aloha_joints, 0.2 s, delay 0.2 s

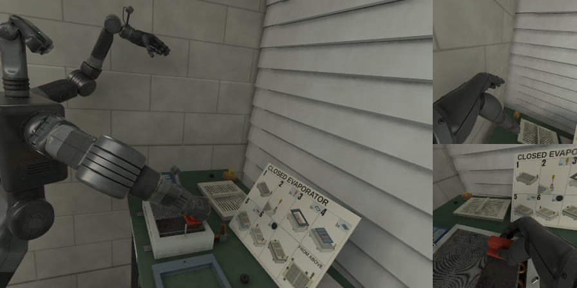R joints 50 102 -85 119 7 -8 132, 373 -407 104, 32 57 -75, 87 -49 0, 18, tips 15 30 124, 23 63 125, 6 63 125, -10 43 56, -22 41 51. L joints 104 13 -33 72 51 -89 66, 566 42 648, 33 -66 -67, -94 -20 -26, 96, tips 15 12 123, 21 -106 124, 4 -106 125, -13 -107 122, -28 -104 102. Torso joints 364. Base. Camera -271 -972 609, 77 58 -27, 62 -77 10
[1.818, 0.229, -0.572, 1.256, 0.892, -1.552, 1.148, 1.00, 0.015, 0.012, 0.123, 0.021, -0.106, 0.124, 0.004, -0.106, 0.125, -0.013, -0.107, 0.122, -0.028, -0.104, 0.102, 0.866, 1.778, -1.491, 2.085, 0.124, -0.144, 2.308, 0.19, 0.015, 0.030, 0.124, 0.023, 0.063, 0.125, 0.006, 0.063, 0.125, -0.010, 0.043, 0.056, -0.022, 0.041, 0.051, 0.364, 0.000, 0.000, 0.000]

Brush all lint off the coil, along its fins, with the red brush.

[1.819, 0.227, -0.573, 1.253, 0.891, -1.551, 1.148, 1.00, 0.015, 0.012, 0.123, 0.021, -0.106, 0.124, 0.004, -0.106, 0.125, -0.013, -0.107, 0.122, -0.028, -0.104, 0.102, 1.181, 1.953, -1.919, 2.348, -0.170, -0.250, 2.441, 0.04, 0.018, 0.054, 0.116, 0.022, 0.051, 0.121, 0.006, 0.053, 0.121, -0.011, 0.042, 0.056, -0.021, 0.041, 0.052, 0.364, 0.000, 0.000, 0.000]
